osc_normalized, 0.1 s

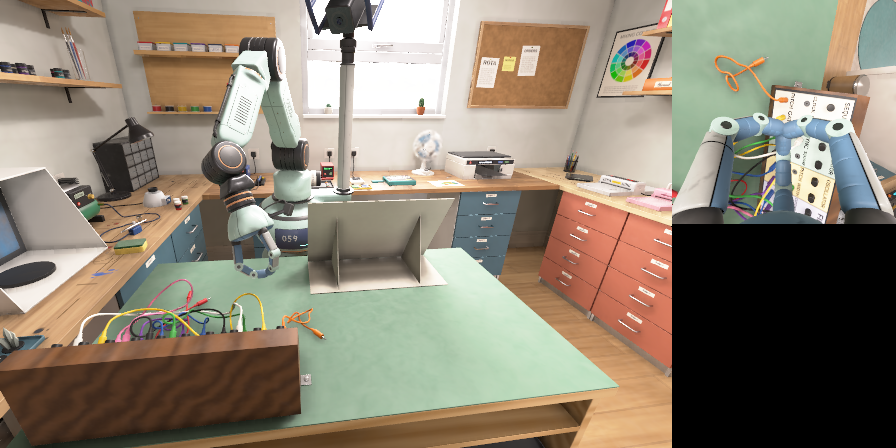R 574 -50 999, 36 34 -87, 91 -34 24, 0, tips 0 -8 134, 4 3 133, -9 4 134. Base. Camera 1140 12 1339, -92 13 -38, 13 99 1

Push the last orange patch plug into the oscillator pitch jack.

[-0.024, 0.080, -0.070, 0.017, -0.029, -0.038, 1.00, 0.000, 0.000, 0.000, 0.006, 0.008, 0.000, 0.000, 0.000, 0.000, 0.000, 0.000, 0.000]
